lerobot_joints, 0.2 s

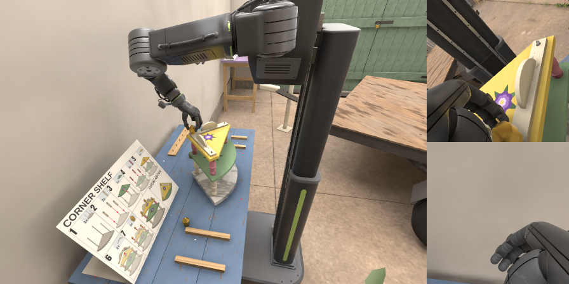R joints 24 111 -51 123 100 -11 39, 421 -380 471, 14 52 -85, 96 -26 0, 30, tips 13 18 104, 17 61 105, 3 60 105, -10 61 102, -24 62 92. L joints 85 7 -123 83 127 -69 -120, 360 3 286, 1 0 -100, 100 1 1, 23, tips 12 -20 105, 20 -55 106, 5 -55 106, -8 -34 55, -18 -33 50. Torso joints 935. Base. Camera 87 742 729, 20 -81 -55, -98 -21 -4
{"right_j1.pos": 24.1, "right_j2.pos": 111.1, "right_j3.pos": -50.9, "right_j4.pos": 122.7, "right_j5.pos": 100.2, "right_j6.pos": -11.3, "right_j7.pos": 38.9, "right_grip.pos": 38, "right_thumb_x.pos": 12.9, "right_thumb_y.pos": 17.7, "right_thumb_z.pos": 104.4, "right_index_x.pos": 17.1, "right_index_y.pos": 60.9, "right_index_z.pos": 105.3, "right_middle_x.pos": 3.3, "right_middle_y.pos": 60.4, "right_middle_z.pos": 105.1, "right_ring_x.pos": -10.1, "right_ring_y.pos": 60.9, "right_ring_z.pos": 102.3, "right_little_x.pos": -23.6, "right_little_y.pos": 62.3, "right_little_z.pos": 92.0, "left_j1.pos": 84.5, "left_j2.pos": 6.6, "left_j3.pos": -123.5, "left_j4.pos": 82.5, "left_j5.pos": 127.1, "left_j6.pos": -68.9, "left_j7.pos": -119.8, "left_grip.pos": 28, "left_thumb_x.pos": 12.1, "left_thumb_y.pos": -20.0, "left_thumb_z.pos": 105.0, "left_index_x.pos": 20.0, "left_index_y.pos": -55.4, "left_index_z.pos": 106.2, "left_middle_x.pos": 5.1, "left_middle_y.pos": -55.0, "left_middle_z.pos": 106.0, "left_ring_x.pos": -8.3, "left_ring_y.pos": -34.1, "left_ring_z.pos": 54.9, "left_little_x.pos": -17.5, "left_little_y.pos": -32.7, "left_little_z.pos": 49.9, "t1.pos": 935.2, "forward.pos": 0.0, "left.pos": 0.0, "turn_left.pos": 0.0}

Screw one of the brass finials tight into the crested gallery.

{"right_j1.pos": 24.1, "right_j2.pos": 111.0, "right_j3.pos": -50.9, "right_j4.pos": 122.6, "right_j5.pos": 100.2, "right_j6.pos": -11.4, "right_j7.pos": 38.8, "right_grip.pos": 38, "right_thumb_x.pos": 12.9, "right_thumb_y.pos": 17.7, "right_thumb_z.pos": 104.4, "right_index_x.pos": 17.1, "right_index_y.pos": 61.3, "right_index_z.pos": 105.1, "right_middle_x.pos": 3.3, "right_middle_y.pos": 59.9, "right_middle_z.pos": 105.1, "right_ring_x.pos": -10.0, "right_ring_y.pos": 60.2, "right_ring_z.pos": 102.2, "right_little_x.pos": -23.6, "right_little_y.pos": 62.5, "right_little_z.pos": 92.0, "left_j1.pos": 84.2, "left_j2.pos": 7.6, "left_j3.pos": -123.2, "left_j4.pos": 83.0, "left_j5.pos": 127.5, "left_j6.pos": -67.7, "left_j7.pos": -118.3, "left_grip.pos": 9, "left_thumb_x.pos": 13.1, "left_thumb_y.pos": -26.0, "left_thumb_z.pos": 104.0, "left_index_x.pos": 20.1, "left_index_y.pos": -51.3, "left_index_z.pos": 106.0, "left_middle_x.pos": 5.1, "left_middle_y.pos": -53.0, "left_middle_z.pos": 105.0, "left_ring_x.pos": -8.3, "left_ring_y.pos": -34.2, "left_ring_z.pos": 55.3, "left_little_x.pos": -17.2, "left_little_y.pos": -32.9, "left_little_z.pos": 50.4, "t1.pos": 935.2, "forward.pos": 0.1, "left.pos": 0.1, "turn_left.pos": 0.0}
